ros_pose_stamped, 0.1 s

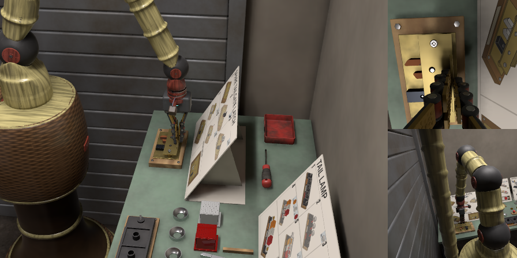R 529 23 62, 1 -1 -100, 100 -6 1, 4. Base. Camera 646 -1299 1078, -4 80 -59, 100 5 0
pose: {position: {x: 0.5293, y: 0.0229, z: 0.0625}, orientation: {x: 0.729, y: 0.685, z: 0.001, w: 0.006}}
gripper: {position: 0.0036}
base: {forward: 0.0000, left: 0.0000, turn_left: 0.000}

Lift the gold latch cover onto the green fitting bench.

pose: {position: {x: 0.5285, y: 0.0227, z: 0.0669}, orientation: {x: 0.728, y: 0.685, z: 0.000, w: 0.005}}
gripper: {position: 0.0000}
